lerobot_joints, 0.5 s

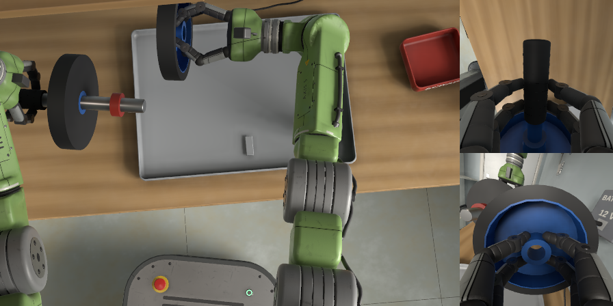R joints 1 37 17 20 119 -109 -1, 623 47 210, -1 100 -10, 94 4 33, 15, tips 20 -15 145, 18 17 145, -18 17 145, -18 -17 145. L joints 17 -18 88 38 127 140 -71, 485 317 190, 0 -2 -100, 100 0 0, 28, tips 18 21 146, 18 -23 146, -18 -23 146, -18 21 145. Torso joints 774. Camera 237 -100 1284, 16 3 -99, 9 -100 -2
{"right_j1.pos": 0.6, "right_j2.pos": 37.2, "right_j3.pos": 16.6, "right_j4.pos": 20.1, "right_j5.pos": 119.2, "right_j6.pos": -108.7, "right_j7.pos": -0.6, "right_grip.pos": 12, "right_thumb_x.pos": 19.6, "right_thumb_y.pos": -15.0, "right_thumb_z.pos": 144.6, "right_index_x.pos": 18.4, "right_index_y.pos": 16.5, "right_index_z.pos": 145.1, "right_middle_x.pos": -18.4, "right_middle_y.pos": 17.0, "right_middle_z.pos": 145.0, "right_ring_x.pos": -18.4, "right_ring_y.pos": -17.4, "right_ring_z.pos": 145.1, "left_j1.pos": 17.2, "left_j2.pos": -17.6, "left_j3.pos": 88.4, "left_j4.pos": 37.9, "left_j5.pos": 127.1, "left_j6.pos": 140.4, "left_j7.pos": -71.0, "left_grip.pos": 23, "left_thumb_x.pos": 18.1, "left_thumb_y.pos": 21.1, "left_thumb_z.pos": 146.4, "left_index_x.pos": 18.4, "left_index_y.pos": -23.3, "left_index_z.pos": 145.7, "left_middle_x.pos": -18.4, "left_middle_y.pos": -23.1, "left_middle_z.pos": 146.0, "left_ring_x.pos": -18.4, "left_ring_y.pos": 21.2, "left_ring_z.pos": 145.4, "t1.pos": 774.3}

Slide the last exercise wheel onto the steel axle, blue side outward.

{"right_j1.pos": 0.6, "right_j2.pos": 8.8, "right_j3.pos": 38.2, "right_j4.pos": 36.8, "right_j5.pos": 119.6, "right_j6.pos": -109.4, "right_j7.pos": 9.1, "right_grip.pos": 0, "right_thumb_x.pos": 18.0, "right_thumb_y.pos": 15.6, "right_thumb_z.pos": 126.4, "right_index_x.pos": 20.4, "right_index_y.pos": -29.5, "right_index_z.pos": 112.1, "right_middle_x.pos": -16.4, "right_middle_y.pos": -28.0, "right_middle_z.pos": 113.0, "right_ring_x.pos": -16.4, "right_ring_y.pos": 27.6, "right_ring_z.pos": 113.1, "left_j1.pos": 17.5, "left_j2.pos": -17.5, "left_j3.pos": 88.6, "left_j4.pos": 37.7, "left_j5.pos": 127.3, "left_j6.pos": 140.7, "left_j7.pos": -71.3, "left_grip.pos": 11, "left_thumb_x.pos": 18.0, "left_thumb_y.pos": -13.1, "left_thumb_z.pos": 130.1, "left_index_x.pos": 18.4, "left_index_y.pos": 27.4, "left_index_z.pos": 111.9, "left_middle_x.pos": -18.4, "left_middle_y.pos": 27.9, "left_middle_z.pos": 113.1, "left_ring_x.pos": -18.4, "left_ring_y.pos": -27.6, "left_ring_z.pos": 107.4, "t1.pos": 774.5}
